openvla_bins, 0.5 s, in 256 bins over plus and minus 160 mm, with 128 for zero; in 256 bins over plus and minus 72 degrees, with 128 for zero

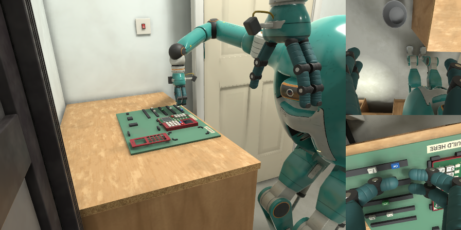R 31 -46 1049, 6 96 28, 21 26 -94, 13, tips 0 -16 130, 12 15 131, -12 14 130. L 203 -50 443, 5 94 34, -31 -31 90, 126, tips 0 75 145, 12 -74 147, -12 -74 147. Base. Camera 354, -5 -94 -33

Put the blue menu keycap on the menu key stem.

130 130 139 128 128 128 27 128 128 128 128 128 128 128 128 128 128 128 128 128 128 128 255 128 128 128 128 128 128 128 128 128 128 128 128
